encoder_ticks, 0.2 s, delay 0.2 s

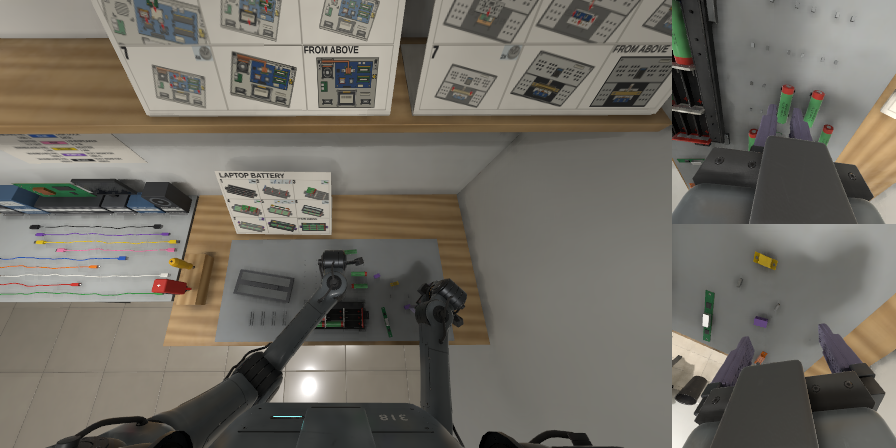R joints -24 -9 10 109 34 -83 -92, 259 -314 87, 0 0 -100, 71 -70 0, 94. L joints 0 -8 -37 77 39 -81 89, 356 7 60, -1 0 -100, 100 0 -1, 22. Torso joints 641. Base. Head 0 69. Camera 216 0 948, 36 0 -93, 0 -100 0
1777,1950,2162,3293,2430,1099,1005,94,2052,1957,1622,2925,2494,1131,3062,22,641,0,0,2048,2049,2831

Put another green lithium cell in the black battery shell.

1777,1951,2162,3294,2430,1097,1006,94,2053,1978,1616,2938,2407,1121,3153,22,640,0,0,2048,2048,2830
